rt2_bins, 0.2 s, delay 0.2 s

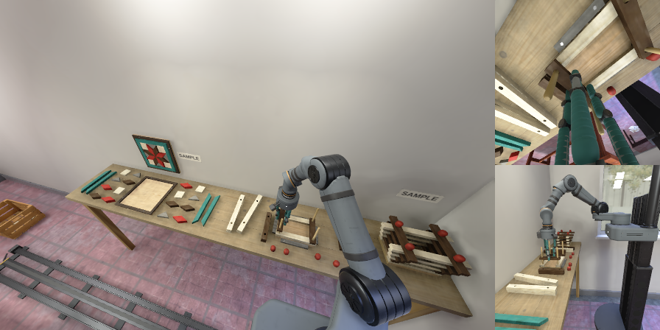R 555 146 86, 0 -1 -100, 0 -100 1, 40. Base. Camera 22 192 869, 74 21 -64, 27 -96 0

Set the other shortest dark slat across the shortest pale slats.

0 127 128 120 128 128 128 193 128 128 128
